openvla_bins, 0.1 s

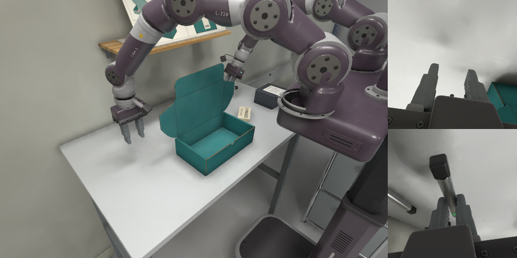R 167 -211 1163, -39 85 35, 46 51 -73, 14. L -202 24 755, 3 82 57, 73 -40 55, 40. Base. Camera 1466, -2 -82 -58

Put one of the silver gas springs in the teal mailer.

141 129 115 129 124 122 23 128 128 128 128 128 128 110 128 128 128
